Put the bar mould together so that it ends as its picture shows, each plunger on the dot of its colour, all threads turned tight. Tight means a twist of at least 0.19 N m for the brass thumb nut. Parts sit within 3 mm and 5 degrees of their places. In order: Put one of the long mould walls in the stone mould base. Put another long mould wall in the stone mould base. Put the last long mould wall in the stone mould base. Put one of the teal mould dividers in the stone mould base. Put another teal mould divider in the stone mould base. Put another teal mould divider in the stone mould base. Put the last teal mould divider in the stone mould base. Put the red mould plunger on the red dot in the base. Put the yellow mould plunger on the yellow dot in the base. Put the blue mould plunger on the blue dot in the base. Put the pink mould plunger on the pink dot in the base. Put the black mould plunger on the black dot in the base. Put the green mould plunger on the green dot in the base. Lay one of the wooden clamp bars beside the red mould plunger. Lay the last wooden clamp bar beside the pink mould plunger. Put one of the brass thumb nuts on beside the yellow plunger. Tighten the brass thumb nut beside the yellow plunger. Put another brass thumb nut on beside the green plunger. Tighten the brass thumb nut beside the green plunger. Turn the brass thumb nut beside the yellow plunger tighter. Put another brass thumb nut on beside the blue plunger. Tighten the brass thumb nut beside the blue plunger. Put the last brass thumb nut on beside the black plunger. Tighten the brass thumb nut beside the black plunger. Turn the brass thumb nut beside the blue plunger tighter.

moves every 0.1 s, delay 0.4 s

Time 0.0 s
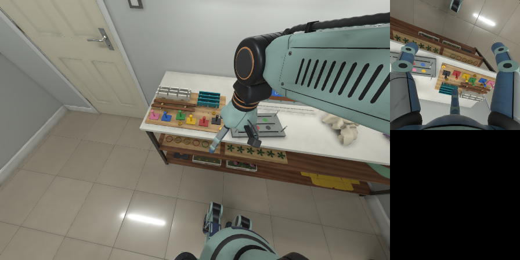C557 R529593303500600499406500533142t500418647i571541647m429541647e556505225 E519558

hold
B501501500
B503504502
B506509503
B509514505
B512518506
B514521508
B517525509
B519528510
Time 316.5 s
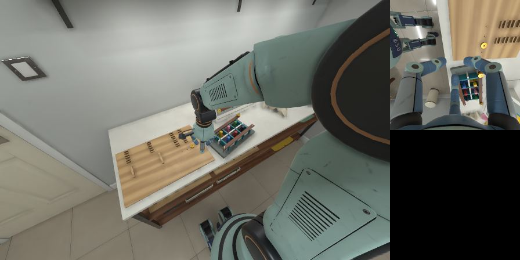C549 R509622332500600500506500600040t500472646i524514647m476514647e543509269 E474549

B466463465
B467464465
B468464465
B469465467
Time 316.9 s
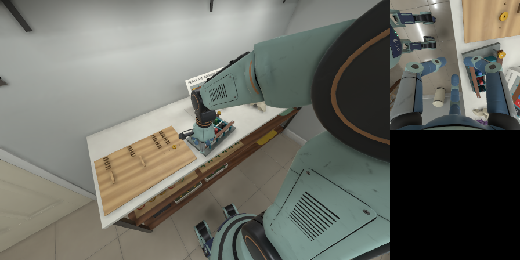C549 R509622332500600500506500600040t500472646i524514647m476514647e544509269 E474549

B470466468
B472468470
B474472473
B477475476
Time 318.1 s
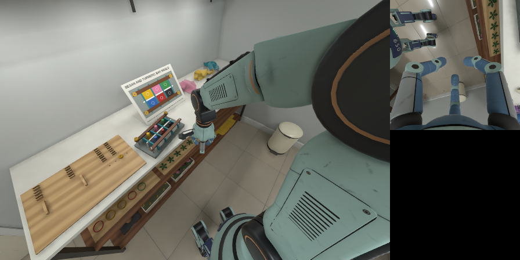C549 R508622332500600500506500600040t500472646i524514647m476514647e541509269 E474549

B502491492
B503488489
B504484487
B504482485
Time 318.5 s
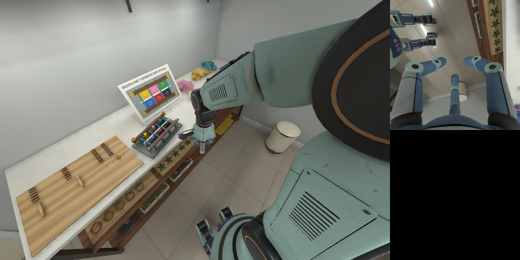C549 R509622332500600500506500600040t500472646i524514647m476514647e541509270 E474549

B505479482
B505477479
B506474477
B506473476
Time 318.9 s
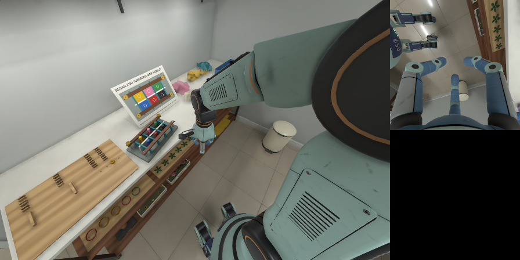C549 R509622332500600500506500600040t500472646i524514647m476514647e541509270 E474549

B507470474
B508468472
B508467472
B508465470
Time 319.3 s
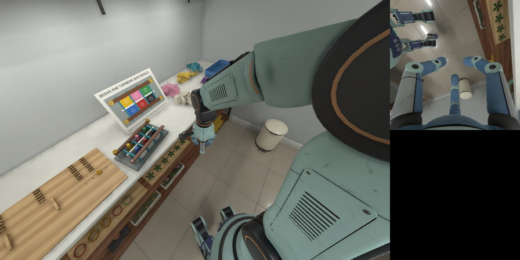C549 R508622332500600500506500600040t500472646i524514647m476514647e542509271 E474549

B508463468
B508462467
B509462467
B509460465
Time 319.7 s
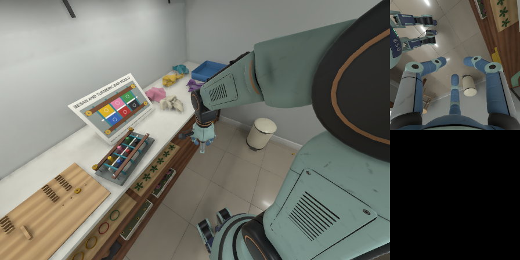C549 R509622332500600500506500600040t500472646i524514647m476514647e542509271 E474549

B509461466
B509460466
B509460466
B509460465
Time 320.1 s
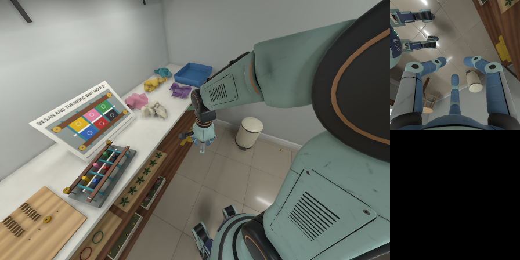C549 R508622332500600500506500600040t500472646i524514647m476514647e542509271 E474549

B509461466
B508461466
B508462467
B508464468
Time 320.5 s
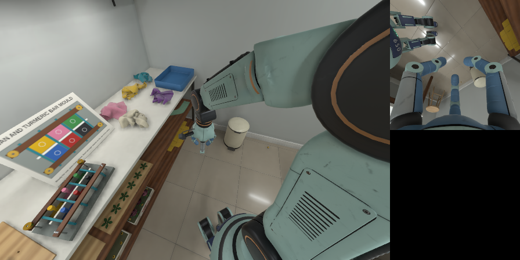C549 R508622332500600500506500600040t500472646i524514647m476514647e542509271 E474549

B509464469
B508466471
B507468473
B507470473
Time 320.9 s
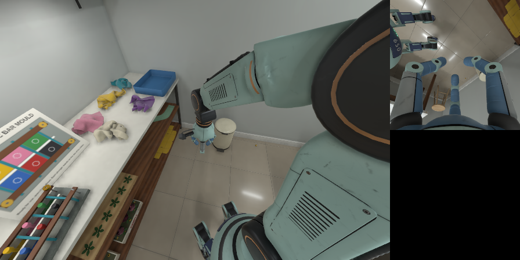C549 R508622332500600500506500600040t500472646i524514647m476514647e542509271 E474549

B507472476
B506474478
B505477480
B505479481
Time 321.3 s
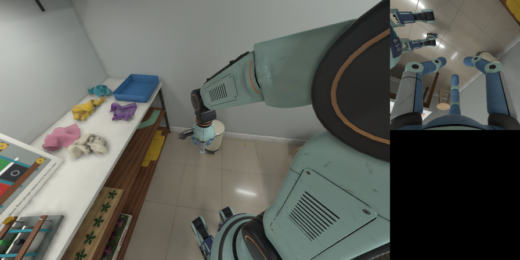C549 R508622332500600500506500600040t500472646i524514647m476514647e542509270 E474549

B505482483
B504485487
B503488490
B502490492
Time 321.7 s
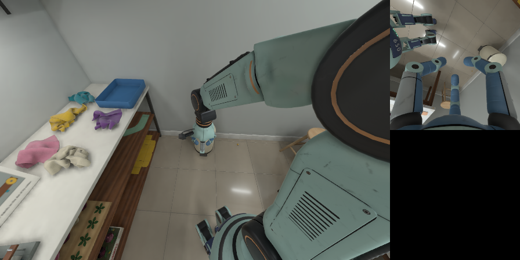C549 R508622332500600500506500600040t500472646i524514647m476514647e541509270 E474549

B501493494
B501496496
B502498497
B507498494
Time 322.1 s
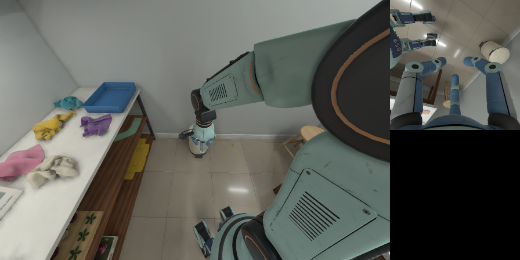C549 R508622332500600500506500600040t500472646i524514647m476514647e541509270 E474549

B515495488
B523491480
B531487472
B538484465
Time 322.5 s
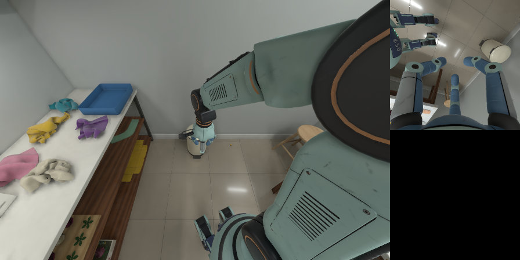C548 R508622332500600500506500600040t500472646i524514647m476514647e540509270 E474549

B545481460
B550478455
B555475450
B559474446
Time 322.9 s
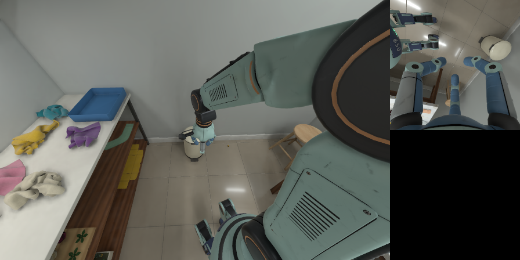C548 R508622332500600500506500600040t500472646i524514647m476514647e540509272 E474549

B561473444
B564472441
B564471441
B564471441
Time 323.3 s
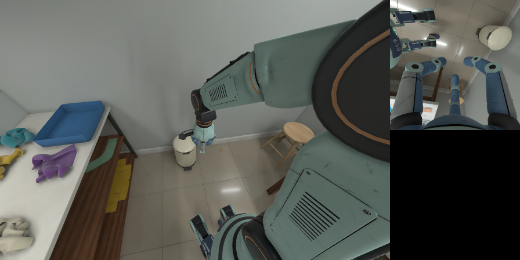C549 R508622332500600500506500600040t500472646i524514647m476514647e540509273 E474549

B562472443
B561473445
B557475448
B554476450
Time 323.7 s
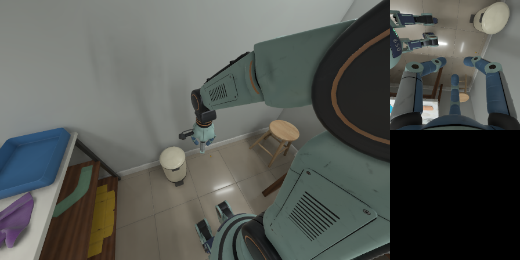C549 R509622332500600500506500600040t500472646i524514647m476514647e541509273 E474549

B548479456
B543482461
B537485466
B529488473
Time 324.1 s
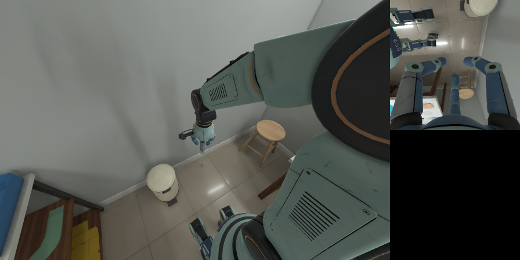C549 R509622332500600500506500600040t500472646i524514647m476514647e541509272 E474549

B522491480
B514494487
B507497494
hold
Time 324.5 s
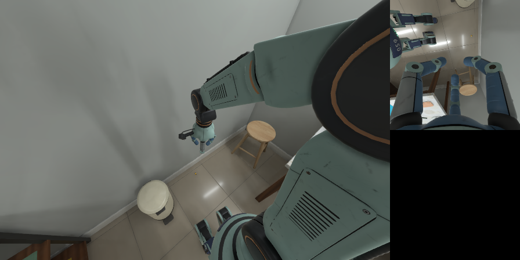C549 R509623332500600500506500600040t500472646i524514647m476514647e541509270 E474549

hold
hold
hold
hold
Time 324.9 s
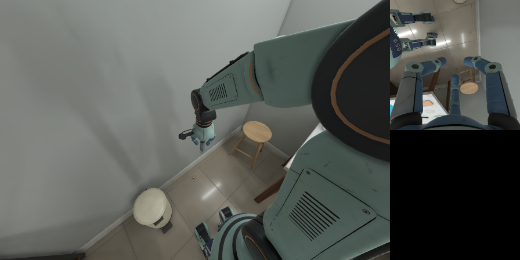C549 R508622332500600500506500600040t500472646i524514647m476514647e540509269 E474549

hold
hold
R500501500
R500505500e500504500
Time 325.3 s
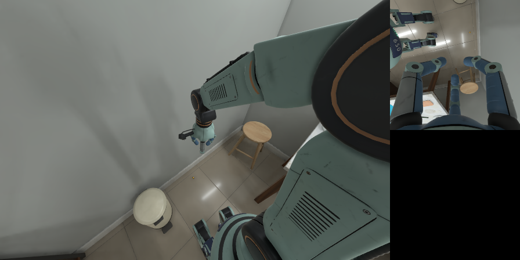C549 R508622332500600500506500600040t500472646i524514647m476514647e540509269 E474549

R500510500e500510500
R500514499e500515499
R500518499e500518499
R500522500e499520501
R500525501e498521503
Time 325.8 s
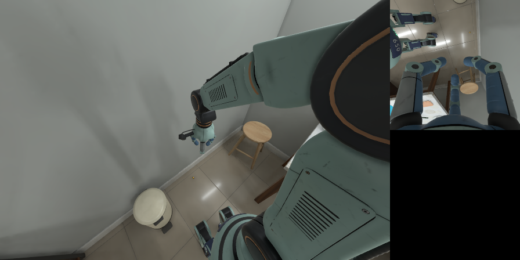C549 R509623332500600500506500600040t500472646i524514647m476514647e540509269 E474549

R500522501e499520502
R500522500e499520501
R500522500e500520501
R500520500e500520500
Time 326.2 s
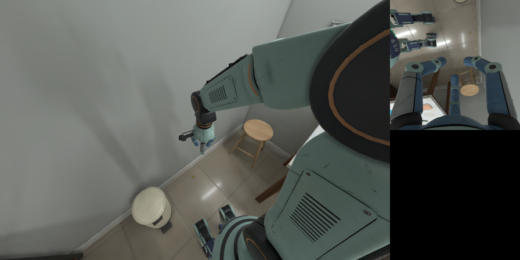C549 R509624332500600500506500600040t500472646i524514647m476514647e540510270 E474549

R500520500e500520500
R500519500e500520500
R500520501e499520501
R500521501e499521501
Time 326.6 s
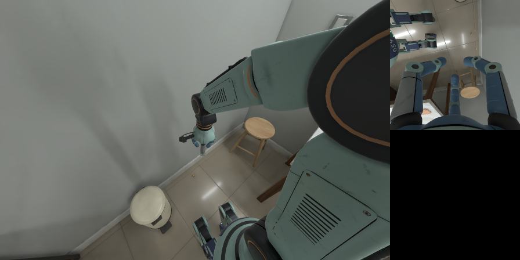C549 R509625331500600500506500600040t500472646i524514647m476514647e540510270 E474549

R500521500e500521501
R499520500e500521500
R499520501e500521500
R500521500e500522501
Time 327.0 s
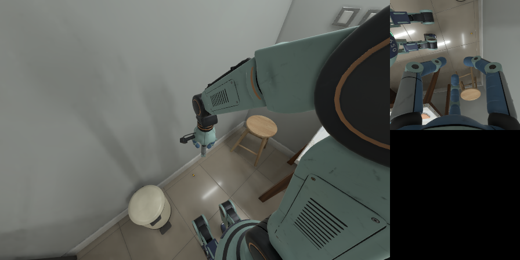C549 R510625329500600500506500600040t500472646i524514647m476514647e541510268 E474549

R500519500e500521499
R500518500e501521499
R500519500e500521499
R500520500e500521500
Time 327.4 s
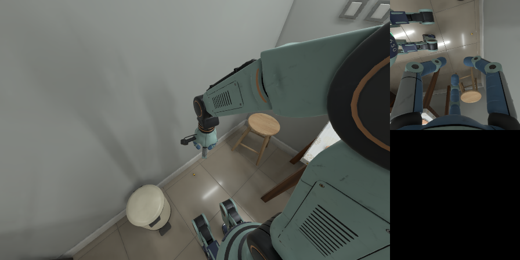C549 R511625327500600500506500600040t500472646i524514647m476514647e542509266 E474549

R500519500e500520499
R500519499e500520499
R501518499e501519499
R501514500e501517498
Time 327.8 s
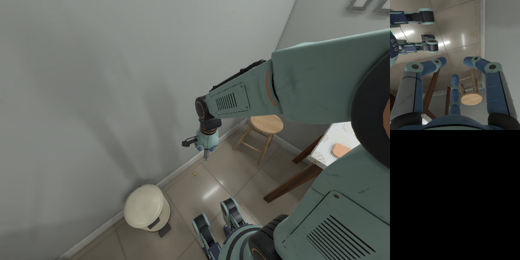C549 R512623324500600500506500600040t500472646i524514647m476514647e544508262 E474549

R500510500e501512498
R500506499e500506500
hold
R500501500
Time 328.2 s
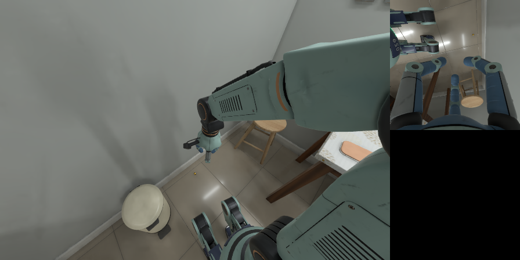C549 R514622322500600500506500600040t500472646i524514647m476514647e545508259 E474549

hold
hold
R500503500
R499514502
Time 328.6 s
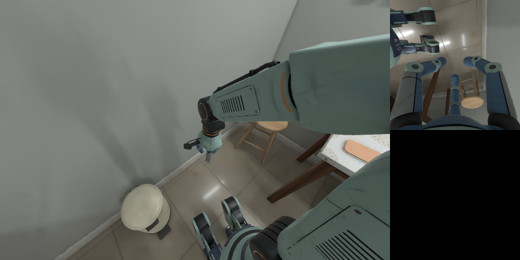C549 R514622321500600500506500600040t500472646i524514647m476514647e546508259 E474549

R498528504500499500500
R497544507500498500500
R497555508500497500500
R497562509500497500500
R496563508501497500500
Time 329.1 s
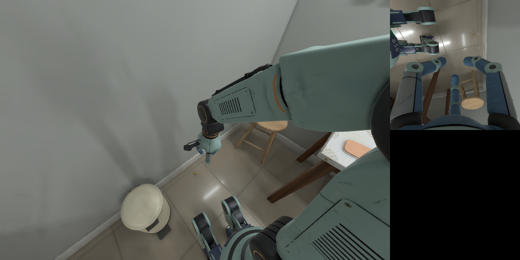C549 R513628322500600500506500600040t500472646i524514647m476514647e543509264 E474549

R496561507501497500500
R497562507501497501500
R498564507501497501500
R498563505
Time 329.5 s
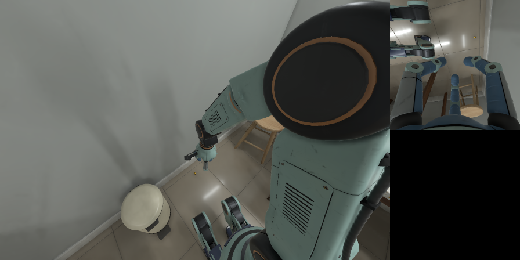C549 R512653326501600499502501600040t500472646i524514647m476514647e533518284 E474549

R498563503501498500500
R499563503501497500500
R499564502
R500564501500498501500
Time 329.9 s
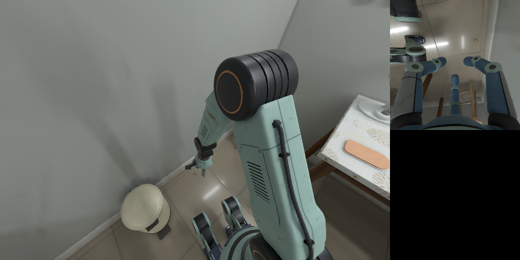C549 R511681328500600499498501600040t500472646i524514647m476514647e523535305 E474549

R500563500
R500563500501498500500
R501562500501498500500
R501564500501498500500
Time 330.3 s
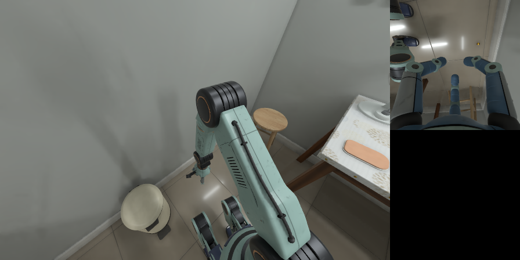C549 R511708329501600499495501600040t500472646i524514647m476514647e515559320 E474549

R500562500501498501500
R500561499501498501500
R500563499501498500500
R501562499
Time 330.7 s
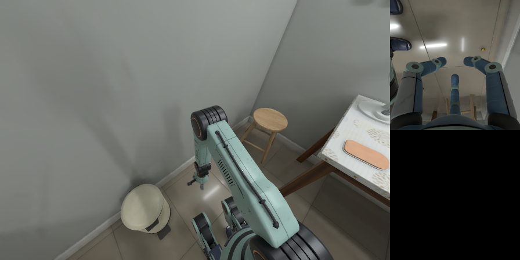C549 R511736329501600499492501600040t500472646i524514647m476514647e512586328 E474549

R502562497
R502561496
R502557495501499501500
R502551495
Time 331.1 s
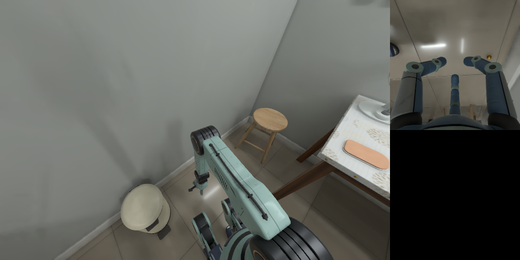C549 R511763329501600499490501599040t500472646i524514647m476514647e511613328 E474549

R502540496
R502530497
R501516499
R500505499
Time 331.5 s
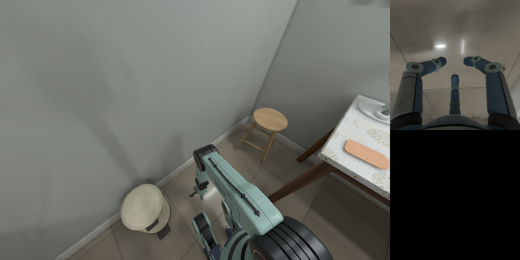C549 R512787327500600499489501599040t500472646i524514647m476514647e515638322 E474549

hold
R500500500500500500500
R500500500
hold
